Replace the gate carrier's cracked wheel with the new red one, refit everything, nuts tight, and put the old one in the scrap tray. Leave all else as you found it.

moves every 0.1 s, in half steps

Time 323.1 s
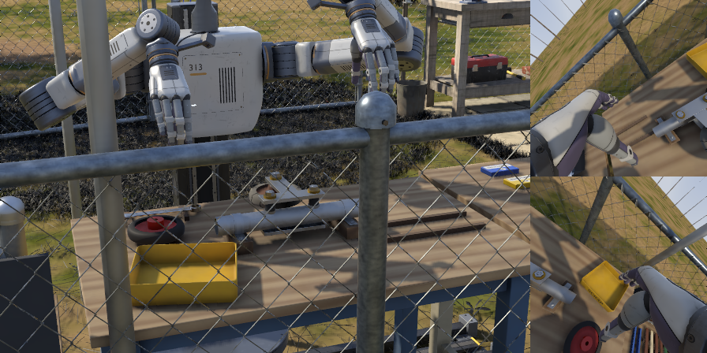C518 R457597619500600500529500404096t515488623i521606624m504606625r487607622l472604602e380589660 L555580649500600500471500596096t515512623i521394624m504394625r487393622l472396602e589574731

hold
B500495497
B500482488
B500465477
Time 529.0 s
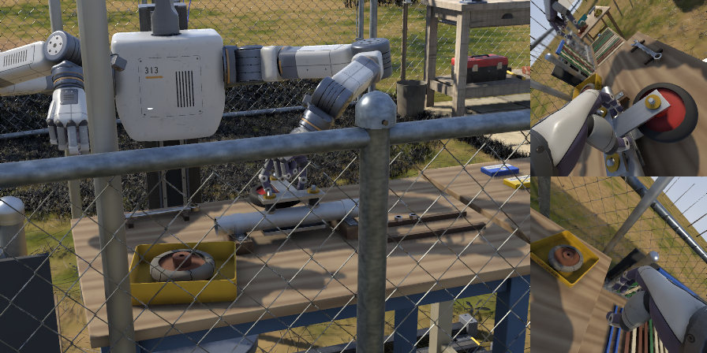C518 R409605608500600500517500401045t515517624i524576626m506577625r490540566l479539559e333578670 L511635642501600498596499529050t515486625i524421626m506421625r490459561l478460555e567579720

L500486500502498502500t500499500r500500502l500500503
L500470500l500500502
L504454506502500502500r500500502
L507444512502500502500r500500502e503476512
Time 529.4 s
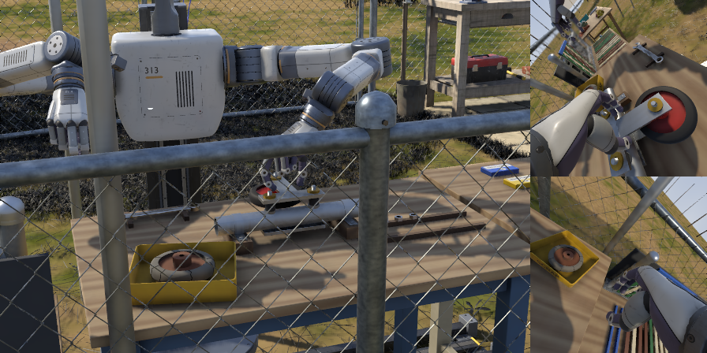C518 R409605607500600500517500401045t515517624i524576626m506577625r490540566l479539559e333578670 L511632642501600499596500529049t515485625i524421626m506421625r490459562l478460558e567578721

L509446516r500500502l501500501
L507454516r500500502
L504474510
L502488504r500501501l500501501
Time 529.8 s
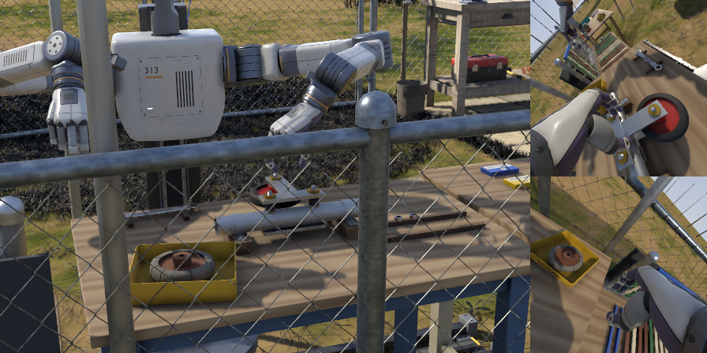C518 R409605608500600500517500401045t515517624i524576626m506577625r490540566l479539559e333578670 L512622645500600500596500529049t515485625i524421626m506421625r490459565l479460559e568574723

Lr500501501
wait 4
L500502498
hold
hold
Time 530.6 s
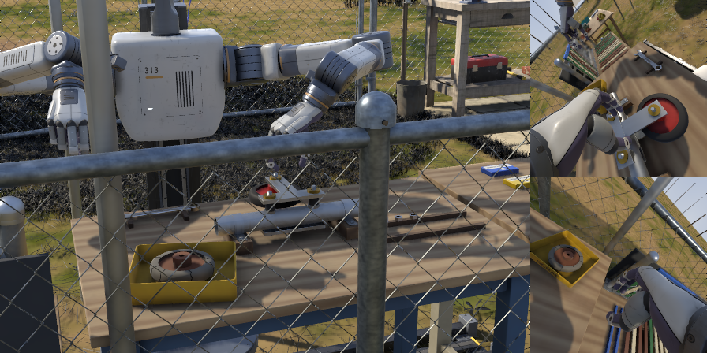C518 R409605608500600500517500401045t515517624i524576626m506577625r490540566l479539559e333578670 L512622645500600500596500529049t515485625i524421626m506421625r490460566l478461560e568574723

hold
Li500499500m500501500
Lt500506500i498492501m499511495
Lt500516501i495482501m499526480
Lt500523499i494478499m500532461
Lt500521498i494482497m501522457
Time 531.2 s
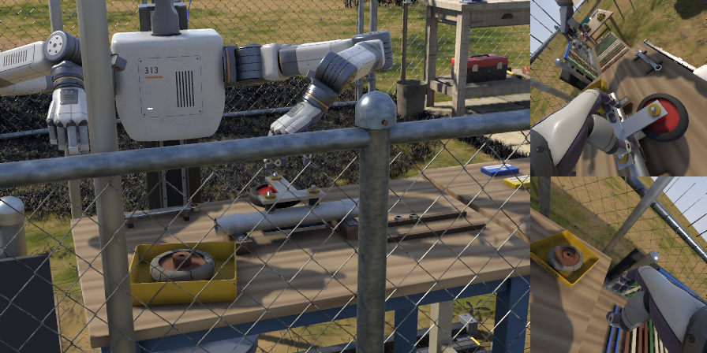C518 R409605608500600500517500401045t515517624i524576626m506577625r490540566l479539559e333578670 L512622645500600500596500529059t515500626i520404627m505447605r490460566l478461560e568574723

Li495490497m501509470
hold
Lm500501496
hold
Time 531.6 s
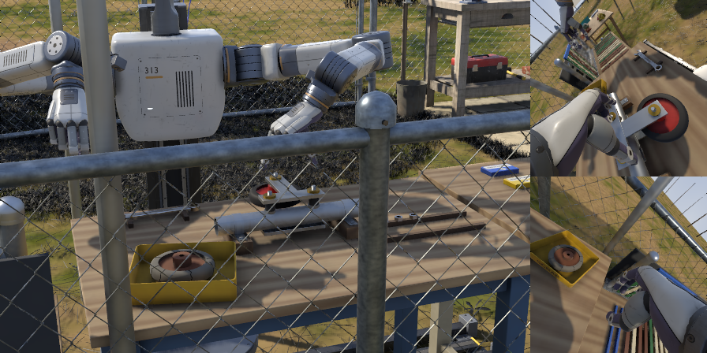C518 R409605608500600500517500401045t515517624i524576626m506577625r490540566l479539559e333578670 L512622645500600500596500529071t515512623i515394624m506456575r490460566l478461560e568574723

L514502499500492500500t500485501i500511502
L536504500500476500500t500484500
L556504499500462500500t500486498i500513501
L566504499500454500500t500491492i500511492
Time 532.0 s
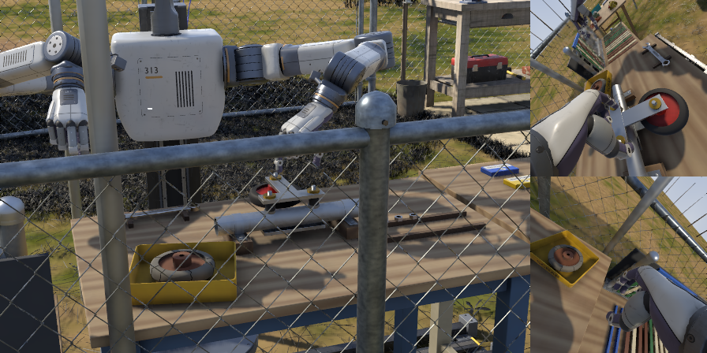C518 R409605607500600500517500401045t515517624i524576626m506577625r490540566l479539559e333578670 L520623645500600500589500545048t515495623i515408626m506457575r490460566l478461560e570575728

L566504499500452500500t501488485i500511489
L566506499500450500500t501490485i501512483e517500551
L568506499500450500500t501489489i501510488
L568504499500452500500t501490495i502510493
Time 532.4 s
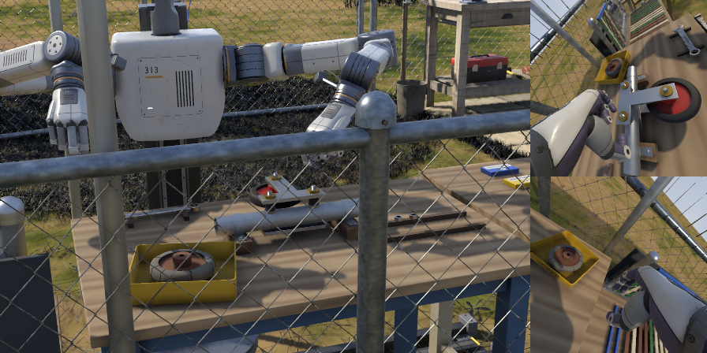C518 R409605607500600500517500401045t515517624i524576626m506577625r490540566l479539559e333578670 L531624644499600500573500569029t516484608i516423609m506457575r490460566l478461560e573576737

L568506499500452498500t500493499i501510499
L566508497500450498500t500497500i500505500
L564510499500450498500i500505500
L562516499500450500500i500503500
